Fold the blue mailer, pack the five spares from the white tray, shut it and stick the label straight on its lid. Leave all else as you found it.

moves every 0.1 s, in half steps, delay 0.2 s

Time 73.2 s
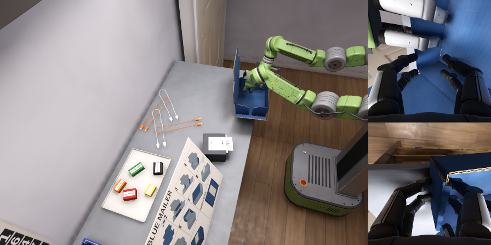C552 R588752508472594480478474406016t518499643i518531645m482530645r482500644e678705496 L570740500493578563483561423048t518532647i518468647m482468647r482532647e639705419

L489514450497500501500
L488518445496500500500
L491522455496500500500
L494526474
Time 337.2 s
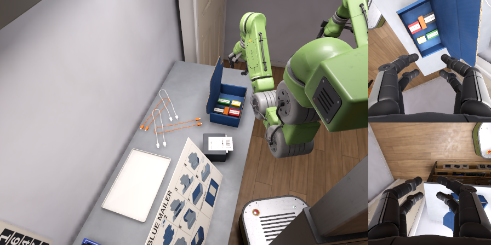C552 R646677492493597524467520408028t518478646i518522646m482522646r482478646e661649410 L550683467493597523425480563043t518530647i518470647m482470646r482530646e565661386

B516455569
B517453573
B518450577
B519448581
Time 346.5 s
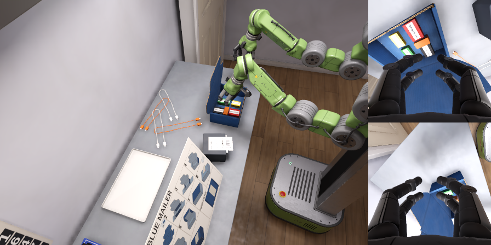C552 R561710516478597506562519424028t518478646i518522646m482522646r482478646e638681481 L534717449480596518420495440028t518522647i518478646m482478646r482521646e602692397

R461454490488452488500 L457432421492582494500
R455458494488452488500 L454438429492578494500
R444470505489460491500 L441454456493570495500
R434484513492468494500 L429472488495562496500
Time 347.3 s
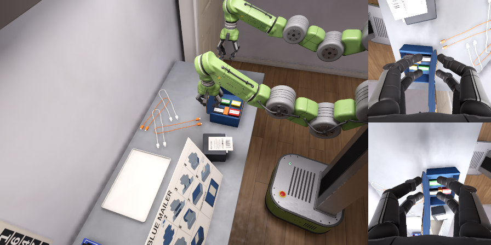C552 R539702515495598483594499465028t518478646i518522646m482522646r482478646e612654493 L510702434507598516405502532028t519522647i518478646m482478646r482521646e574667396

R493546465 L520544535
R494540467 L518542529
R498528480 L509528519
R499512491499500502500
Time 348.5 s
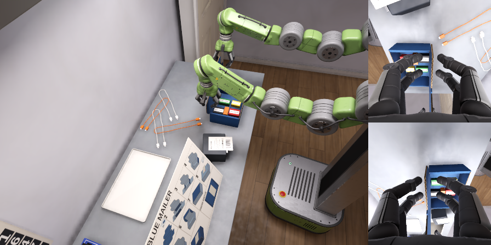C552 R536712508494598484594500466028t518478646i518522646m482522646r482478646e611662489 L512712442506599516406500534028t519522647i518478646m482478646r482521646e575676400

hold
hold
Rt500504500i500496500m500497500r500505500 Lt500495500i500504500m500504500r500496500
hold
Rt500504500m500497501r500505500 Lt500495500i500504500r500496500
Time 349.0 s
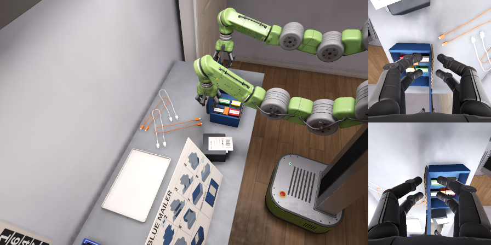C552 R536712508494598484594500466028t518478646i518522646m482522646r482478646e611662489 L512712442506599516406500534028t519522647i518478646m482478646r482521646e575676400

Rt500504500i500496500m500497501r500505500 Lt500495500i500504500m500504500r500496500
Rt500504500i500496500m500496500r500505500 Lt500495500i500504500m500504500r500496500
Rt500504500m500495500r500505500 Lt500495500i500504500m500504500r500496500
Rt500504500i500496500m500495500r500505500 Lt500495500i500504500m500504500r500496500
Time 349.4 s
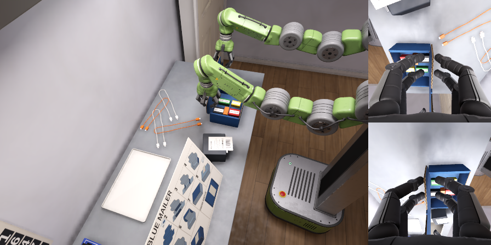C552 R536712508494598484594500466018t518484646i518517646m482519647r482484647e611662489 L512712442506599516406500534016t519515647i518483646m482482646r482517646e575676400

Rt500504500i500496500m500495500r500505500 Lt500495500i500504500m500504500r500496500
Rt500504500i500496500m500495500r500505500 Lt500495500i500504500m500504500r500496500
Rt500505500i500496500m500495500r500505500 Lt500495500i500504500m500504500r500496500
Rt500505500i500496500m500495500r500506500 Lt500495499i500505500m500504500r500496500
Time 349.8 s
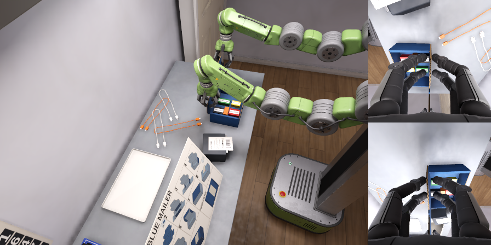C552 R536712508494598484594500466009t518488646i518513646m482513647r482489647e611662489 L512712442506599516406500534005t519509647i518488646m482487646r482512646e575676400

Rt500505500i500496500m500495500 Li500505500m500504500r500496500
Rt500504500i500496500m500495500r500500499 Lt500500499i500500499m500499500r500496500
Rt500505498i500494498m500492497r500509496 Lt500498499i500502499m500501499r500499500
Rt500515491i500478488m500477487r500525486 Lt500487494i500517491m500516492r500485492
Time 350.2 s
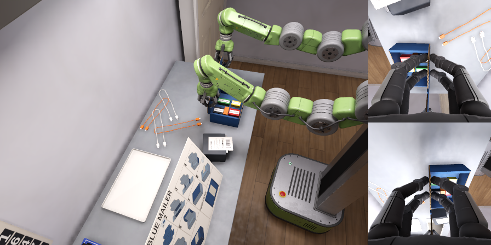C552 R536711508494598484594500466001t518493647i518510647m482509647r482493648e611662489 L512712442506599516406500534000t519506647i518490647m482490647r482508646e575676400

Rt500525484i500465476m500464475r500538474 Lt500477487i500532481m500531482r500472482
Rt500527481i500462471m500461470r500541469 Lt500471481i500541472m500539473r500463473
Rt500526482i500462472m500462471r500540470 L503496497i500540472r500465474
R508496497500512500500t500526483i500463473 L508496497500486500500m500537474
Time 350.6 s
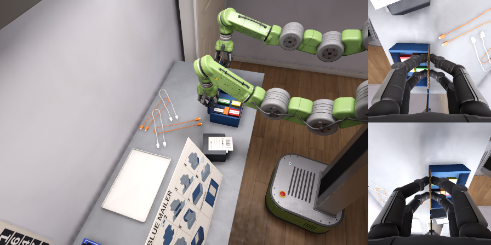C552 R536712508494598483594500466000t518495646i518508646m482507646r482495646e611662489 L512712442506599516406500534000t519504646i518492646m482492645r482505645e575676400

R514498493501536498500r500539471 L515496495500464500500
R519498491501554498500 L519496495501448498500
R521498487500558500500 L521496496501442498500
R519498486500558500500 L522498499500440500500
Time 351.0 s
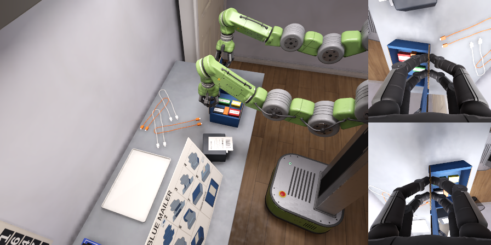C552 R537712507491598485584500446000t518495645i518507645m482507646r482495646e614665487 L514712441502598517401500512000t519504646i518492646m482492645r482505645e578678399

R520500484500560500500 L523498501501440503500
R518500484501560503500 L524498504501442503500
R517500481500558504500 L524500506503442503500
R515500480500558504500 L524500506503442503500
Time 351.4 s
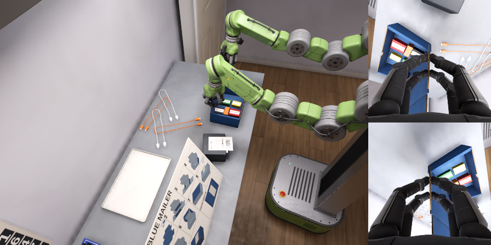C552 R541712505484598491553501415000t518495645i518507645m482507646r482495646e621670483 L518712441494598517405499469000t519504646i518492646m482492645r482505645e585681398

R514502478500558506500 L526500506505442504500
R514502478500558506500 L525500508506442507500
R514502478499558508500 L524502510506442507500
R512502477498558510500 L524502510508442508500
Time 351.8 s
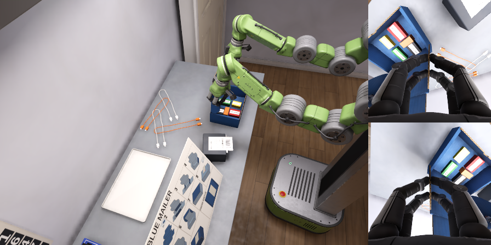C552 R543712501477597500513503401000t518495645i518507645m482507646r482495646e627675477 L522712443483597515427498432000t519504646i518492646m482492645r482505645e593685398

R512504477497558512500 L524504510510442508500
R516510477499550519500 L527508507513450514500e550520489
R527518477505536530500e529524484 L535516499515464526500e570542473
R538526477510522539500 L544524493517478537500
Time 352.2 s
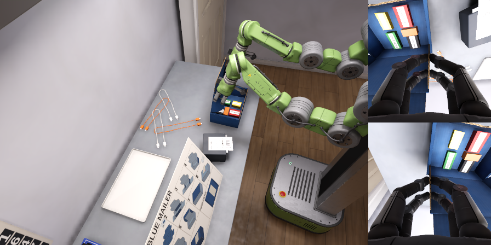C552 R545713497469595509472501404000t518495645i518507645m482507646r482495646e635680472 L527714445471595512460500408000t519504646i518492646m482492645r482505645e602689397

R548534479515508547500 L548532488520490545500
R549542482518502551500 L547540485520498550500
R544548484519500553500 L544546484519500553500
R540554487521498554500 L539552484518500555500
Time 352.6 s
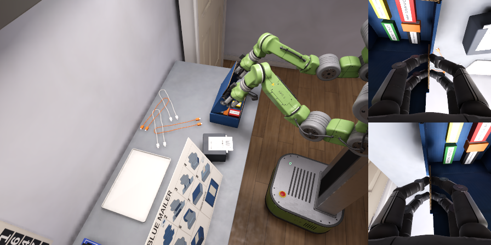C552 R553719493443579522463498407000t518495645i518507645m482507646r482495646e660696464 L535719443442579520470503405000t519504646i518492646m482493645r482505645e622706385

R535558489521498554500 L534556486517500557500
R528552490517500546500 L529550488516502550500
R518530494511500526500 L518528494510502528500
hold
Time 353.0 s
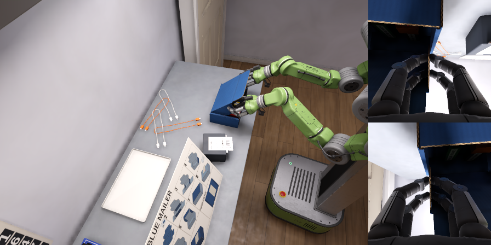C552 R560728490418549530464497407000t518495645i518507645m482507646r482495646e685710458 L542729440418549528469503405000t519504646i518492646m482493645r482505645e642718366

hold
hold
L503498499499500502500
L503498499
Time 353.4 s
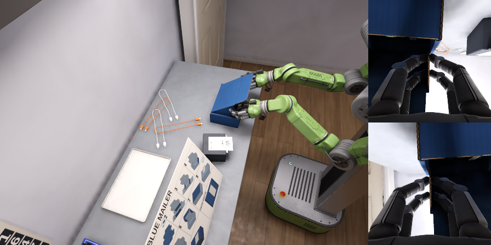C552 R560730490417546531464497407000t518495645i518507645m482507646r482495646e688711458 L542730440416546529468503405000t519504646i518492646m482493645r482505645e644718365

Rm500461471r500538472
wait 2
L500498500
L499498502
hold
